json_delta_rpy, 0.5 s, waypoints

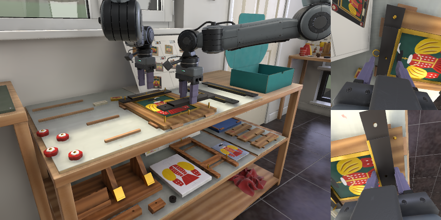R 130 55 70, 0 0 -100, -82 -58 0, 44. L 310 219 81, 0 0 -100, -82 -58 0, 57. Base. Camera -636 174 326, 93 -4 -36, -5 -100 -1

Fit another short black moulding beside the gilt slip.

{"right": {"position": {"x": -16.0, "y": 0.7, "z": -2.0}, "rotation": {"roll": 0.0, "pitch": 0.0, "yaw": 0.2}, "grip": 0.33}, "left": {"position": {"x": 0.3, "y": 0.1, "z": 0.0}, "rotation": {"roll": 0.1, "pitch": 0.0, "yaw": 0.3}}, "base": {"forward": 0.2, "left": -0.2, "turn_left": 0.0}}
